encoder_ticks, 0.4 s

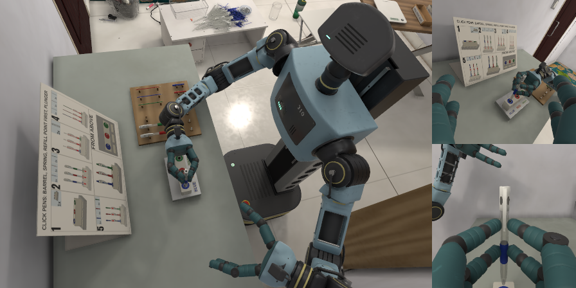R joints 40 16 -42 90 -69 50 -155, 488 115 154, 0 100 0, 100 0 0, 5, tips 19 -10 131, 19 11 131, -19 10 131, -19 -11 131. L joints 21 45 37 117 -77 93 -91, 434 321 306, 61 -73 -30, -66 -68 32, 112, tips 19 66 131, 19 -66 131, -19 -66 131, -19 66 131. Torso joints 539. Base. Camera 556 362 875, -23 -41 -88, -96 27 12
2501,2232,1571,3073,1266,2614,289,5,19,-10,131,19,11,131,-19,10,131,-19,-11,131,2283,2561,2468,3382,1167,3107,1008,112,19,66,131,19,-66,131,-19,-66,131,-19,66,131,539,0,0,2048

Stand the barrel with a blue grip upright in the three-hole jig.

2476,2240,1581,3070,1277,2625,251,0,19,-1,128,19,-3,125,-19,-2,125,-19,2,125,2283,2561,2468,3382,1167,3107,1008,112,19,66,131,19,-66,131,-19,-66,131,-19,66,131,539,0,0,2048
